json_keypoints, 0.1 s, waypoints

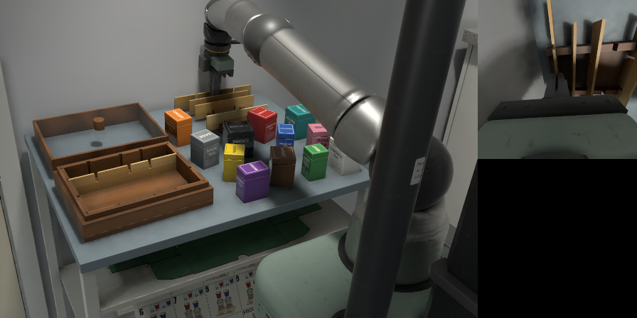R 787 -59 41, 10 0 -99, -99 0 -10, 3. Base. Camera -416 553 620, 75 -44 -50, -48 -88 4
{"arm": {"points": [774.5, -59.0, 160.6, 798.2, -58.6, 42.5, 775.4, -58.6, 40.1]}, "base": [0.0, 0.0, 0.000]}

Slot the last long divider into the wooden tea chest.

{"arm": {"points": [772.5, -58.6, 202.5, 795.0, -58.3, 84.2, 775.1, -58.2, 82.1]}, "base": [0.0, 0.7, 0.000]}
